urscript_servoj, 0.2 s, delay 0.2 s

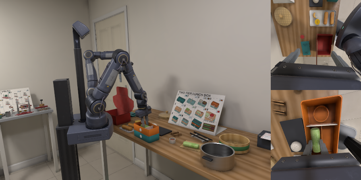R joints -17 33 -10 122 -32 23 105, 403 -147 89, 13 6 -99, -92 -37 -14, 25. L joints -19 -2 -6 97 -20 89 -55, 354 242 380, 0 0 -100, -94 -35 0, 110. Torso joints 590. Base. Camera 51 -1419 559, 22 96 -16, 97 -23 -5
servoj([-0.2961, 0.5731, -0.1786, 2.1316, -0.5591, 0.4081, 1.8295]) # right
rq_move(198) # right
servoj([-0.3357, -0.0324, -0.1029, 1.6982, -0.3408, 1.5548, -0.9578]) # left
rq_move(0) # left
set_torso([0.590])
set_base([0.000, 0.000, 0.0000])

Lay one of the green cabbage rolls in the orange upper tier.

servoj([-0.2519, 0.5030, -0.0744, 2.0561, -0.4980, 0.6613, 1.7771]) # right
servoj([-0.3354, -0.0327, -0.1032, 1.7005, -0.3408, 1.5526, -0.9578]) # left
set_base([0.000, 0.000, 0.0001])
